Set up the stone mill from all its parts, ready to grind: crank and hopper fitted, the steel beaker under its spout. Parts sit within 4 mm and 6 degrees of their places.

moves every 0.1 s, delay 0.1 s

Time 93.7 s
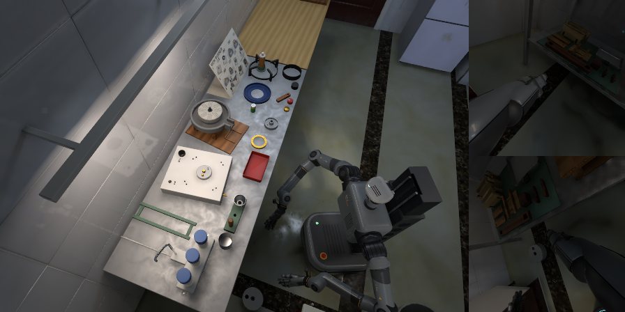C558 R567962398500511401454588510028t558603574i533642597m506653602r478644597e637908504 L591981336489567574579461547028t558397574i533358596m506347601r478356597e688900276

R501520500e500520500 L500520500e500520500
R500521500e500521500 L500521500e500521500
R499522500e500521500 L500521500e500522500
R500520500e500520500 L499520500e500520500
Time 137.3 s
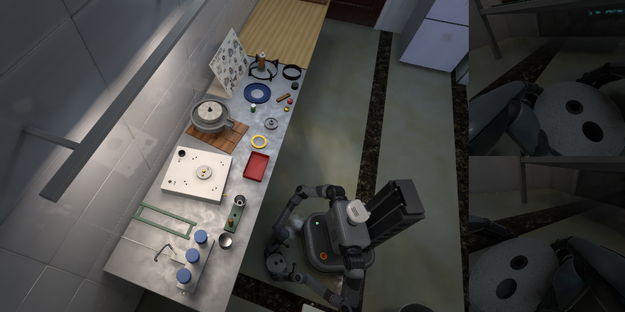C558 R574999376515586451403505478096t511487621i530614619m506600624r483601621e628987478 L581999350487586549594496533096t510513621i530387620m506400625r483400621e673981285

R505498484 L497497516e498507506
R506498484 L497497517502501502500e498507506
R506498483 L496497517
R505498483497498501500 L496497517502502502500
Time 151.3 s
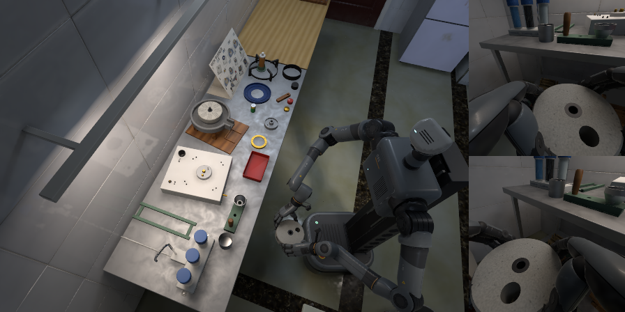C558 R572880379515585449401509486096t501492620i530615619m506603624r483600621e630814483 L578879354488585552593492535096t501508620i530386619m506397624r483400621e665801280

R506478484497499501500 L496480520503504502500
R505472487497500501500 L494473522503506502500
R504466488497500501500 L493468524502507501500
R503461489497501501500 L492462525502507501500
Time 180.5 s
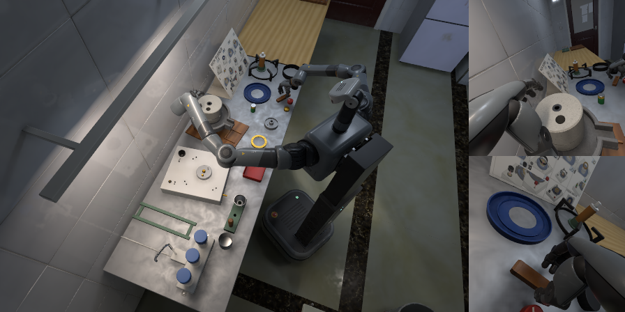C558 R584859605505600494444508582036t517520624i526573625m506573624r487540566e664767551 L452792514537591517507515401096t517534608i531374609m506373611r480373607e490760415

R500512500
R501507500
R500503499
hold
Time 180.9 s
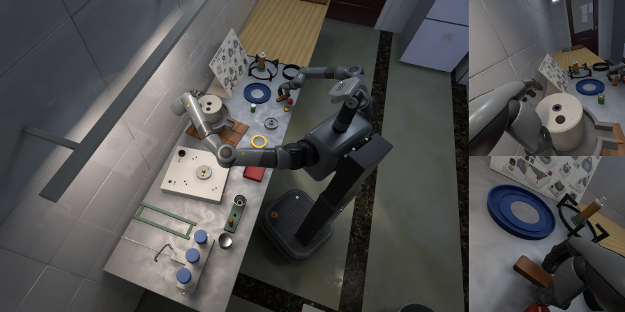C558 R584862604505600494444508582036t517520624i526573625m506573624r487540567e663769551 L452792514537591517507515401096t517534608i531374609m506373611r480373607e490760415

hold
Rt500503500i500497500m500497500
Rt500505500i499495500m500495500
Rt500505500i499495500m500495500
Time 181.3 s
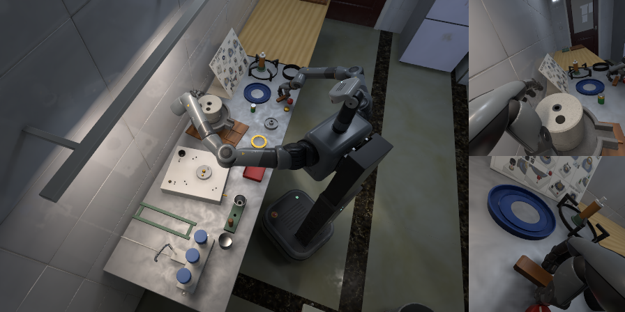C558 R584862604505600494444508582032t517522624i526571625m506570625r487540567e663769551 L452792514537591517507515401096t517534608i531374609m506373611r480373607e490760415

Rt500505500i499494500m500495500
Rt500504500i499494500m500495500
Rt500504500i499494500m500495500
Rt500499500m500495500
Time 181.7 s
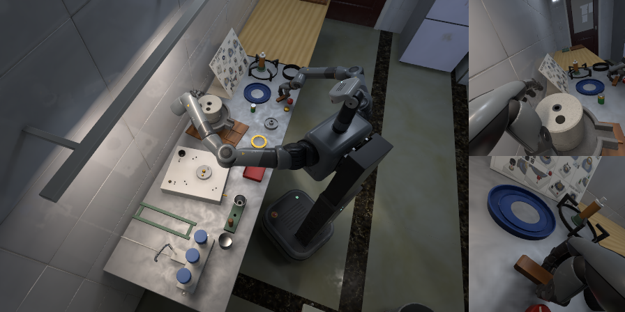C558 R584862604505600494444508582022t517526624i525565625m506565625r487540567e663769551 L452792514537591517507515401096t517534608i531374609m506373611r480373607e490760415

Rt500505499i500497499m500498499r500500499
Rt501515496i500494498m500495498r500500497
Rt502524492i499491496m500492496
Rt503524492i499489496m500491496r500500497
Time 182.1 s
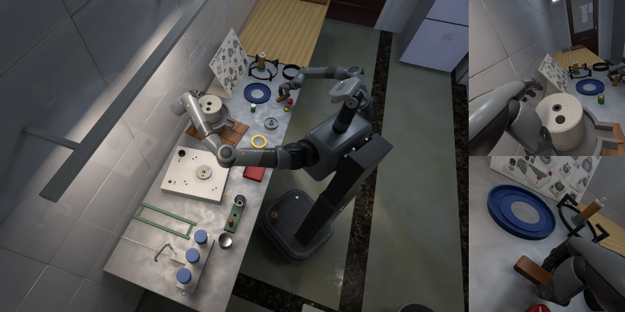C558 R584862605505600494444508582019t516528623i525564625m506564625r487540565e663769551 L452792514537591517507515401096t517534608i531374609m506373611r480373607e490760415

Rt503523492i499487496m500489495r500500497
Rt503522493r500500497
Rr500500497
Rr500500497
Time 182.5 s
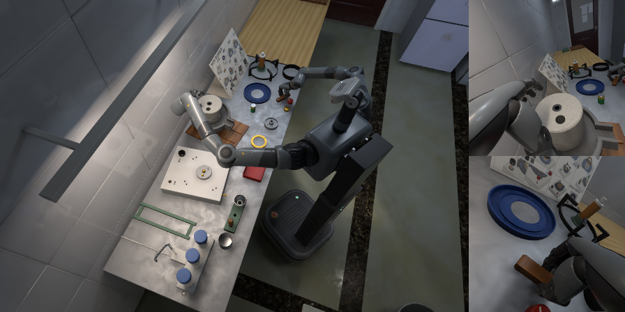C558 R584862604505600494444508582018t517529623i525564625m506564624r487540561e663769551 L452792514537591517507515401096t517534608i531374609m506373611r480373607e490760415

R500498500
R500489500r500501497 L500499500
R500477500 L500498499
R499463498 L500495496499498501500
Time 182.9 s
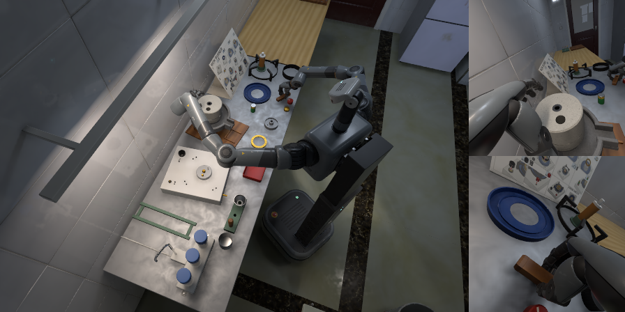C558 R584857605505600494444508582018t517529623i525564625m506564624r487541558e664766551 L452792514537591517507515401096t517534608i531374609m506373611r480373607e490759415

R498453495r500501499 L500492492499495502500
R495445491500501500500 L500491486498491505500
R492441487 L500491480496488507500
R491442484500501500500r500501499 L500491476495486507500e507476462
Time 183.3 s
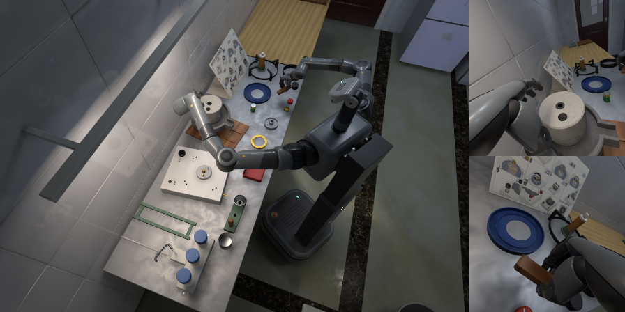C558 R582835601504600494445508583018t517529623i525564625m506564624r487542557e670755551 L451789509529594517518512402096t517534608i531374609m506373611r480373607e490755404

R490446483 L500492474494484508500e509476463
R490455484 L501494476494484508500e510480468
R491464486499501500500 L502496480495487506500
R493475490 L501497486496490504500
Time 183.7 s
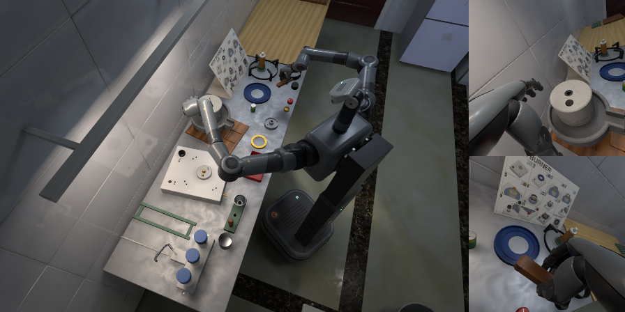C558 R578815594504600494446507584018t517529623i525564625m506564624r486542556e672748549 L451786498515598514539507408096t517534608i531374609m506373611r480373607e495746390

R495485494500501499500 L500498491497494503500
R497493497 L500500496499497501500
hold
hold
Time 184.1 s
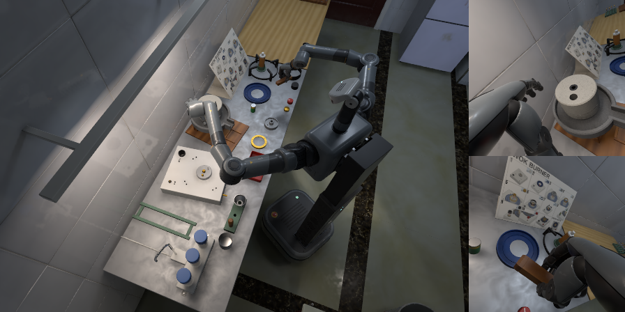C558 R577811592505600494447508584018t517529623i525564625m506564624r486542556e671746549 L451786496512598513545506411096t517534608i531374609m506373611r480373607e496744387

hold
hold
L500500499499500500500e498509501
Le497518500
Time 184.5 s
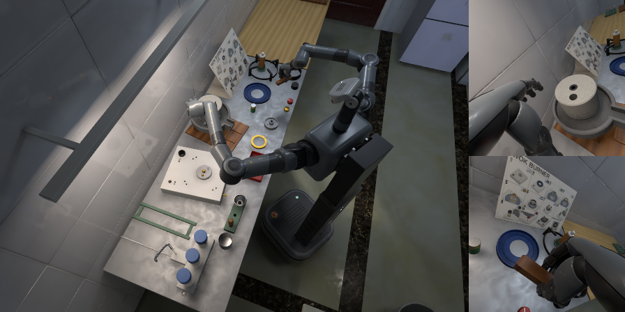C558 R577811592505600494446508584018t517529623i525564625m506564624r486542556e671746549 L451786496511599512545506411096t517534608i531374609m506373611r480373607e496745388

Le497521500
Le497520502
Le497522503
Le497527503
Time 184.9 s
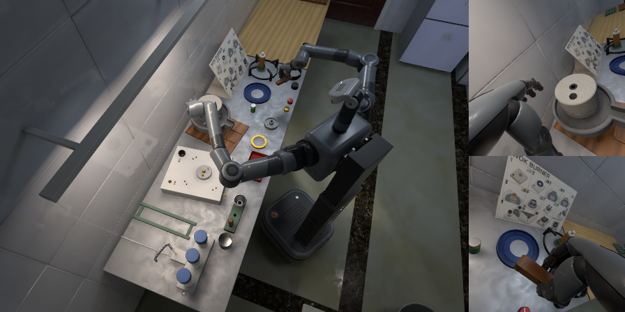C558 R577811592505600494446508584018t517529623i525564625m506564624r486542556e671746549 L451786496511599512544506411096t517534608i531374609m506373611r480373607e494755388

Re500498500 Le498531505
L499501499e499534508
Le500535511
Le501535515
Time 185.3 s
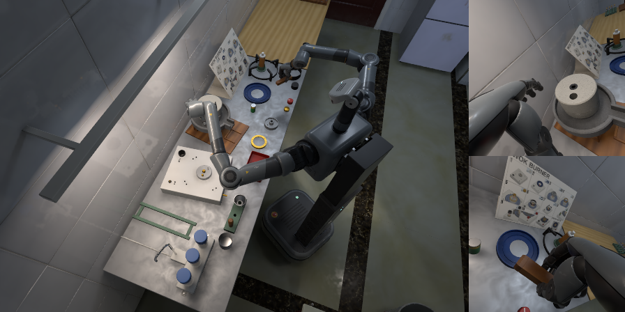C558 R577811592505600494446508584018t517529623i525564625m506564624r486542556e671746549 L451786496511599512544506411096t517534608i531374609m506373611r480373607e494769392

Le503536518
L501501500e504531518
Le503518511
hold
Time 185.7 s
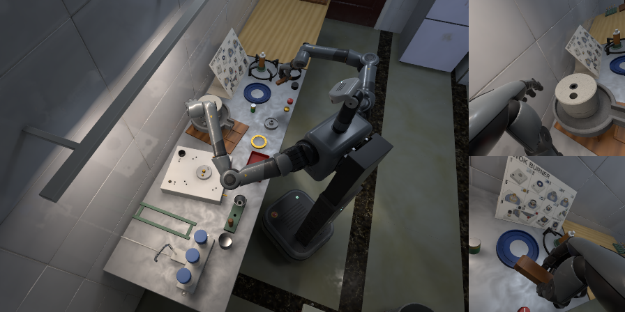C558 R577811592505600494446508584018t517529623i525564625m506564624r486542556e671746549 L451786496511599512544506411096t517534608i531374609m506373611r480373607e495781398

hold
hold
B500500499
B500500496
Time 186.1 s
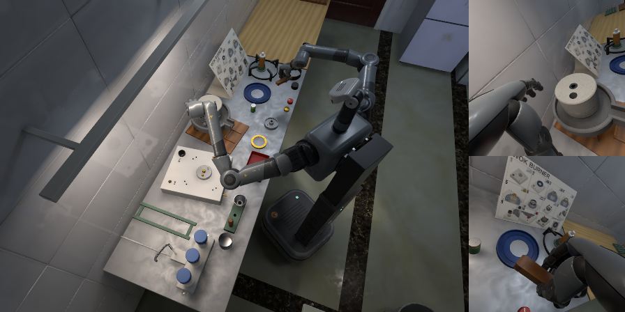C558 R577811592505600494446508584018t517529623i525564625m506564624r486542556e671746549 L451786496511599512544506411096t517534608i531374609m506373611r480373607e495781398

B500500491
B500500486
B500500485
B500500487
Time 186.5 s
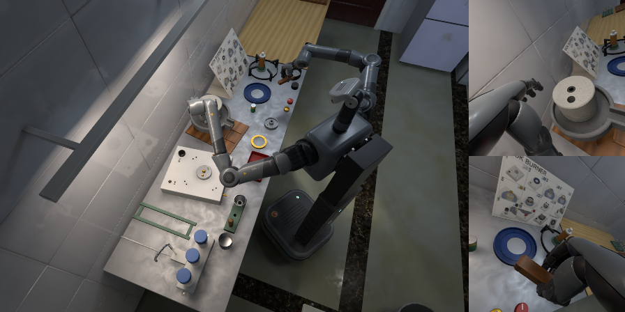C558 R582811593505600494449508586018t517529623i525564625m506564624r486542556e675746548 L454786501512599512541506409096t517534608i531374609m506373611r480373607e494781403

B500500492
B500500497
hold
hold
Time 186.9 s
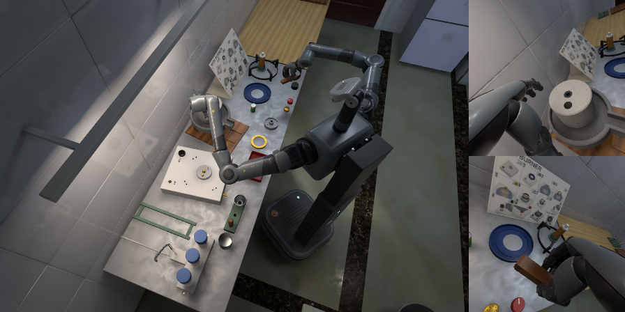C558 R585811594504600493451508587018t517529623i525564625m506564624r486542556e677746547 L455786504512599511540506408096t517534608i531374609m506373611r480373607e493781405

hold
hold
hold
hold
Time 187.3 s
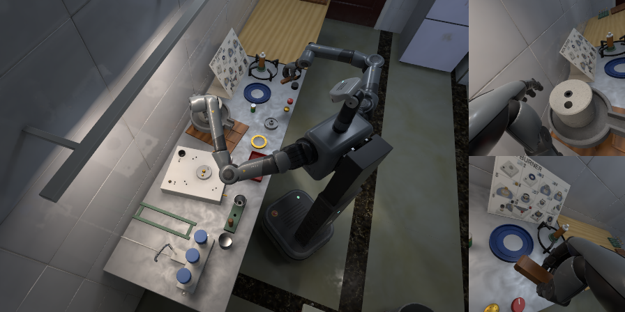C558 R585811594504600493451508587018t517529623i525564625m506564624r486542556e677746547 L455786504512599511540506409096t517534608i531374609m506373611r480373607e493781404

hold
hold
hold
hold
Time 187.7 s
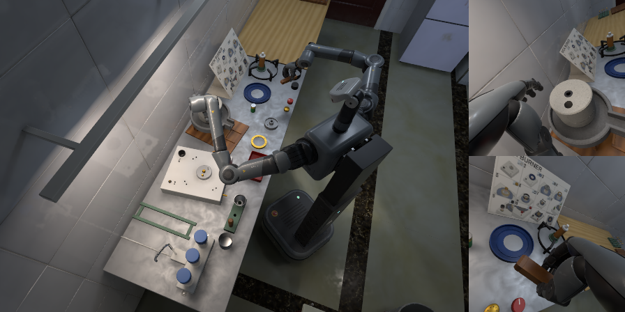C558 R584811594504600494451508587018t517529623i525564625m506564624r486542556e677746547 L455786504512599512540506409096t517534608i531374609m506373611r480373607e494781404

hold
hold
hold
hold
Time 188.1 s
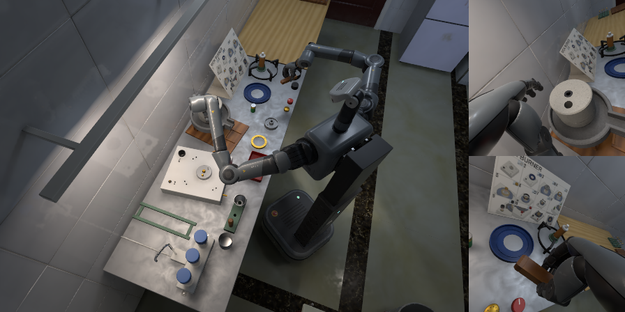C558 R584811594504600494451508587018t517529623i525564625m506564624r486542556e677746547 L455786504512599512540506409096t517534608i531374609m506373611r480373607e494781404

hold
Rt504522493
hold
hold
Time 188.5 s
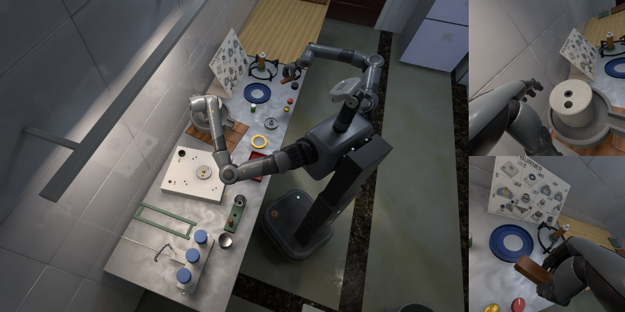C558 R584811594504600494451508587018t517529623i525564625m506564624r486542556e677746547 L455786504512599512540506409096t517534608i531374609m506373611r480373607e494781404

hold
hold
B499500495
B498500486
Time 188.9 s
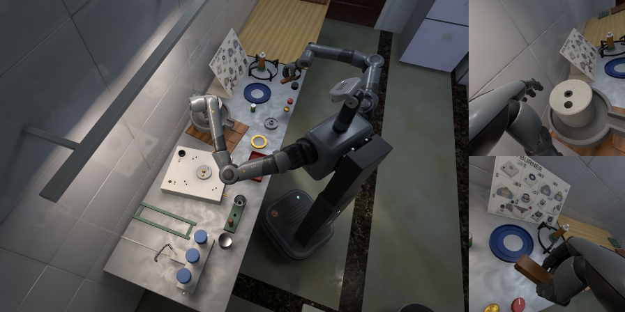C558 R585811594504600493451508587018t517529623i525564625m506564624r486542556e677746546 L455786504512599511540506408096t517534608i531374609m506373611r480373607e494781405

B497500474
R502500500 L502499501 B496500464
R503500501 B495500455
L502499501 B494500447
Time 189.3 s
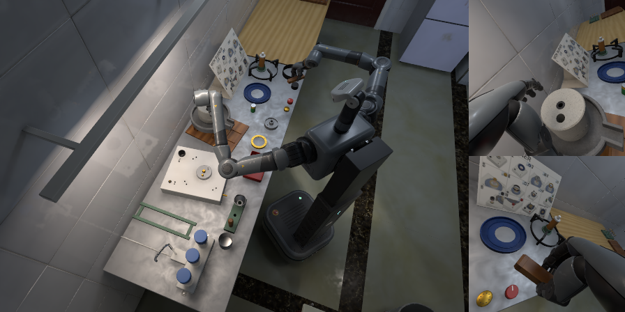C558 R602811595504600493460508591018t517529623i525564625m506564624r486542556e690746539 L464786519513599510530506405096t517534608i531374609m506373611r480373607e493781416

B493500440
R501499499 L501500500 B492501434
B491501429
L501499500 B491501424
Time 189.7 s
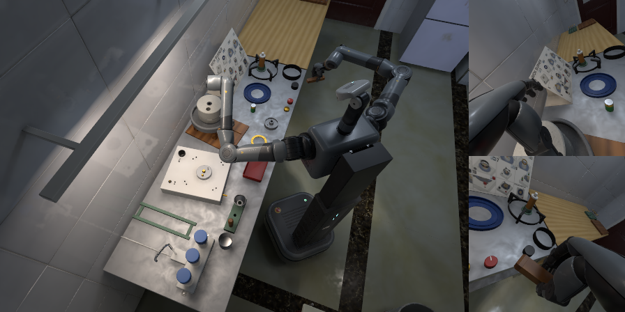C558 R637811592502600492479508597018t517529623i525564625m506564624r486542556e711746519 L486786545515599507511506401096t517534608i531374609m506373611r480373607e494781438

B491501422
R501500500 B490501421
B490501421
L500499499 B491501422
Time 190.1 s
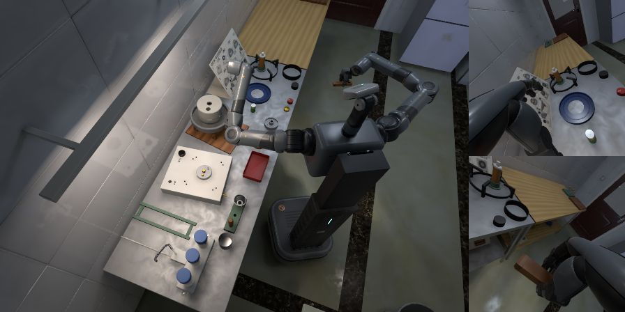C558 R678811580500600492502508600018t517529623i525564625m506564624r486542556e732746491 L520786570516599504487506401096t517534608i531374609m506373611r480373607e502781464

B491501424
B491501428
B492501434
L499500499 B493501441
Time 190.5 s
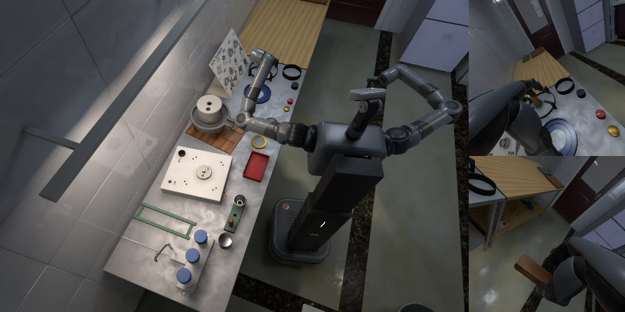C558 R711811559499600492524508597018t517529623i525564625m506564624r486542556e745746461 L555786585516599500466506406096t517534608i531374609m506373611r480373607e514781486

R498499500 B494500448
L498500500 B495500456
L498500500 B495500464
R499500501 B496500473
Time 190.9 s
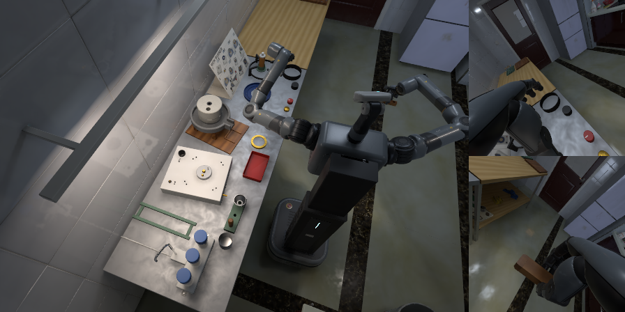C558 R730811543497600493538508592018t517529623i525564625m506564624r486542556e749746441 L578786590516599498453506412096t517534608i531374609m506373611r480373607e524781498

B498500484
R498500501 L498500500 B500500494
B506500499
L498501501 B514500501
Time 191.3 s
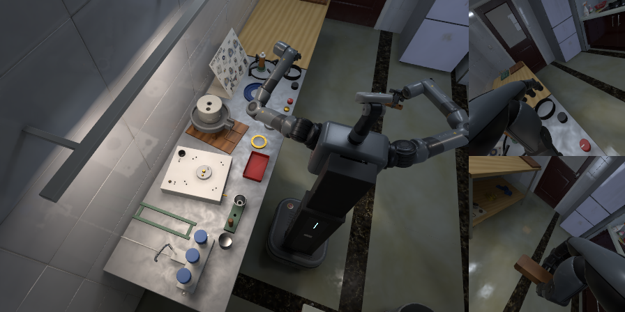C558 R733811540497600493540508591018t517529623i525564625m506564624r486542556e750746438 L583786591516599498450506413096t517534608i531374609m506373611r480373607e527781501

B524500500
Rt502522493 B534500500
R502502503 B543500499
B550500499
